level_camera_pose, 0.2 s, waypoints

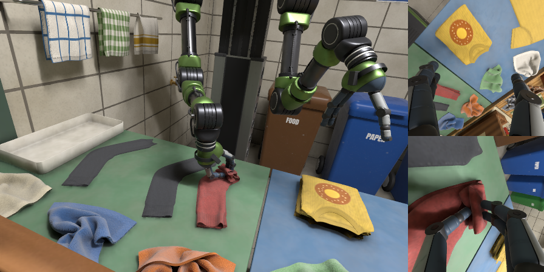R 111 440 665, 56 74 36, 63 -67 40, 17, tips 0 -17 145, 12 17 146, -12 16 147. L 387 191 523, 7 99 -16, 38 -17 -91, 126, tips 0 75 145, 12 -74 147, -12 -74 147. Base. Camera 1273, 4 43 90, 100 -8 0
R528610416556574536563433540017t500500500i500500500m500500500 L597548381507599484538483409126t500500500i500500500m500500500 B500500500

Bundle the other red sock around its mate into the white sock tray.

R526610415556574536563433540017m500501500
